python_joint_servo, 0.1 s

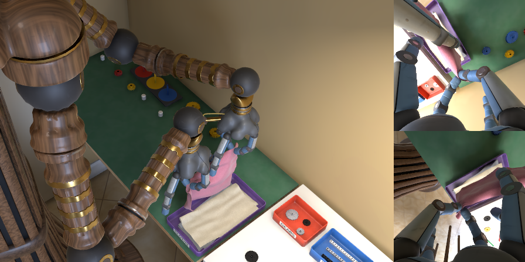R joints -72 -23 45 125 16 -107 93, 411 -168 986, 2 1 -100, 52 -85 0, 1, tips 0 -6 175, 116 0 177, 2 15 174, -115 0 177. L joints 2 33 -56 84 30 -102 -5, 589 -119 1011, -3 -2 -100, -48 88 0, 0, tips 0 11 175, 115 0 177, -1 -8 174, -115 0 177. Torso joints 627. Base. Camera 21 -1018 2297, 29 59 -75, 91 -41 3
right.servo_j([-1.252, -0.396, 0.783, 2.187, 0.286, -1.865, 1.621])
right.gripper.move(0.001)
right.move_thumb(0.000, -0.006, 0.175)
right.move_index(0.116, 0.000, 0.177)
right.move_middle(0.002, 0.015, 0.174)
right.move_ring(-0.115, 0.000, 0.177)
left.servo_j([0.036, 0.582, -0.983, 1.463, 0.522, -1.787, -0.085])
left.gripper.move(0.000)
left.move_thumb(0.000, 0.011, 0.175)
left.move_index(0.115, 0.000, 0.177)
left.move_middle(-0.001, -0.008, 0.174)
left.move_ring(-0.115, 0.000, 0.177)
torso.move(0.627)
base.move(0.000, 0.000, 0.000)

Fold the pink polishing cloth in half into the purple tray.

right.servo_j([-1.248, -0.400, 0.760, 2.169, 0.280, -1.839, 1.632])
right.gripper.move(0.000)
right.move_thumb(0.000, -0.001, 0.172)
right.move_middle(0.000, 0.007, 0.170)
left.servo_j([0.046, 0.577, -0.985, 1.480, 0.520, -1.800, -0.086])
left.move_thumb(0.000, 0.006, 0.172)
left.move_middle(0.000, -0.001, 0.169)
